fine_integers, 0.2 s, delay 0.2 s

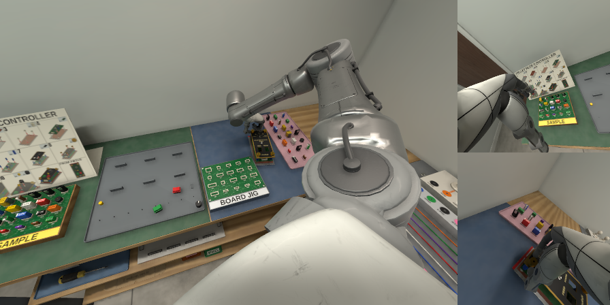R 549 -566 58, 0 0 -100, -34 -94 0, 13, tips 16 30 122, 18 72 124, 7 47 73, -11 45 65. L 580 345 417, 0 0 -100, -100 0 0, 104, tips 9 10 133, 25 -112 135, 6 -113 135, -11 -113 131. Base. Head -39 48. Camera 118 -50 642, 51 -42 -75, -63 -77 0
54854,-56553,5826,-30929,5455,-46,1307,1639,3043,12195,1795,7203,12382,713,4738,7336,-1069,4475,6469,58038,34503,41675,22194,-22185,-27,10370,877,991,13309,2491,-11246,13485,646,-11258,13531,-1139,-11328,13127,0,0,0,-6860,8437

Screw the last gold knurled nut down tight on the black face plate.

54726,-56819,5999,-30279,-8154,-19,1397,1641,2953,12194,1783,7184,12383,713,4703,7922,-1070,4370,7106,57889,34479,41754,22198,-22186,-20,10370,877,991,13309,2491,-11246,13485,646,-11258,13531,-1140,-11328,13128,-6,-3,-4,-6842,8436
